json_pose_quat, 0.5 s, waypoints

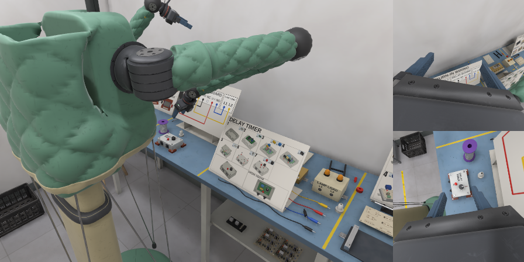R 513 121 229, 0 58 -81, 100 0 0, 60. L 728 244 656, 74 -45 -51, -56 -82 -9, 110. Base. Camera -373 -815 840, 65 59 -49, 67 -74 -1
{"right": {"position": [0.513, 0.121, 0.229], "rotation": [0.218, -0.673, -0.673, -0.216], "gripper": 0.060}, "left": {"position": [0.728, 0.244, 0.656], "rotation": [0.109, 0.822, -0.279, 0.485], "gripper": 0.110}, "base": [0.000, 0.000, 0.000]}

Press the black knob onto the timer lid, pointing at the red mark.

{"done": true}
